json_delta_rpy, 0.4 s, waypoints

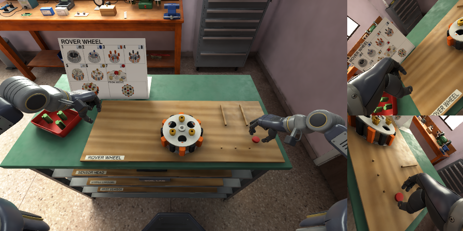R 458 -362 50, -1 0 -100, 79 61 -1, 36, tips 15 21 125, 24 72 126, 6 73 125, -10 40 66, -22 39 60. L 474 295 174, 0 0 -100, -96 26 0, 23, tips 15 -20 125, 15 -73 126, 7 -44 74, -10 -40 66, -21 -39 60. Base. Head 0 52. Camera 108 0 639, 61 0 -79, 0 -100 0

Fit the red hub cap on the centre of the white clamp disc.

{"right": {"position": {"x": 0.1, "y": 0.3, "z": -23.8}, "grip": 0.31, "thumb": {"thumb_x": 0.0, "thumb_y": 5.2, "thumb_z": 0.0}, "index": {"index_x": 0.0, "index_y": -5.3, "index_z": 0.0}, "middle": {"middle_x": 0.0, "middle_y": -4.3, "middle_z": 0.0}, "ring": {"ring_x": -0.1, "ring_y": 0.2, "ring_z": -0.6}, "little": {"little_x": 0.3, "little_y": 0.0, "little_z": 0.0}}, "left": {"position": {"x": 0.0, "y": 0.5, "z": -0.1}, "rotation": {"roll": 0.0, "pitch": -0.1, "yaw": 0.0}, "thumb": {"thumb_x": 0.1, "thumb_y": -0.1, "thumb_z": 0.0}, "index": {"index_x": -0.4, "index_y": 0.3, "index_z": 0.1}, "middle": {"middle_x": -0.1, "middle_y": 0.6, "middle_z": -0.1}, "ring": {"ring_x": 0.0, "ring_y": 0.0, "ring_z": -0.5}, "little": {"little_x": 0.5, "little_y": -0.1, "little_z": 0.1}}, "base": {"forward": 0.1, "left": 0.2, "turn_left": 0.0}, "head": {"pan": 0.9, "tilt": -0.4}}
